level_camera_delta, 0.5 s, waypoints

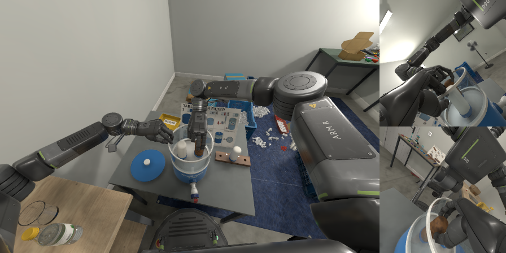R 48 460 305, -2 98 -21, -10 -21 -97, 38, tips 15 18 125, 24 71 126, 6 72 125, -10 40 66, -21 39 60. L -84 447 305, 64 77 -2, -76 64 2, 2, tips 15 -35 123, 22 -53 126, 6 -51 125, -10 -43 56, -22 -41 51. Base. Head -4 46. Camera 696, 0 76 65, 100 0 0

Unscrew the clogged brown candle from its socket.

R499500502500388500482t501522494i498490497m499488496r500500495l501500495 L500501500500500500498t502487496i498513495m499503499r500500500l501501501 B500500500
